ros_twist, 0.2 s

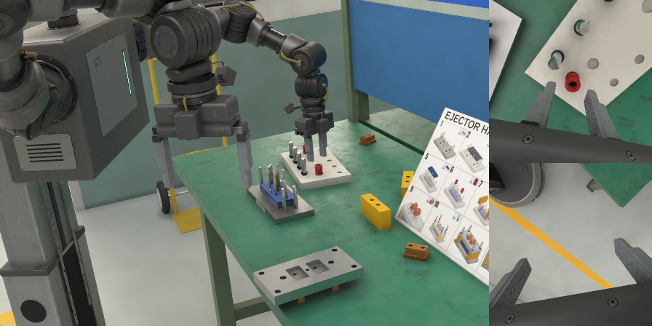R 411 -389 1221, 0 0 -100, 99 -13 0, 110. L 493 518 905, 0 0 -100, 69 72 0, 39. Base. Camera 646 -1220 1568, -19 91 -36, 98 16 -11

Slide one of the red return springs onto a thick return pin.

right_twist: {linear: {x: 0.000, y: 0.000, z: 0.000}, angular: {x: 0.00, y: 0.00, z: 0.00}}
right_gripper: {position: 0.110}
left_twist: {linear: {x: 0.002, y: 0.003, z: -0.001}, angular: {x: 0.00, y: 0.00, z: 0.00}}
left_gripper: {position: 0.039}
cmd_vel: {linear: {x: 0.000, y: 0.000}, angular: {z: 0.00}}
